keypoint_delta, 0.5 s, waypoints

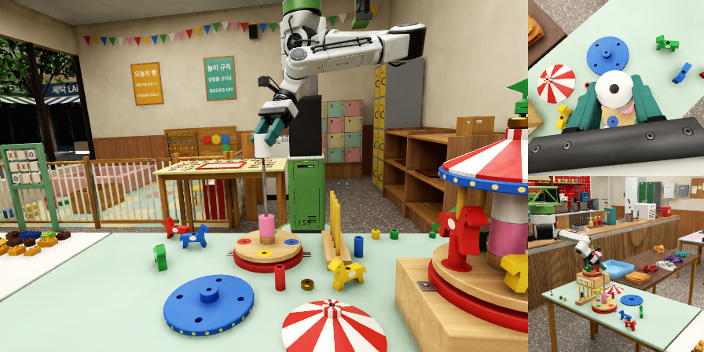R -6 53 753, -48 71 -52, -73 0 68, 41. Base. Camera 382, -1 20 98, 100 5 0

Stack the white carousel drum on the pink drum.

R500513500493501506506501493 B500500500
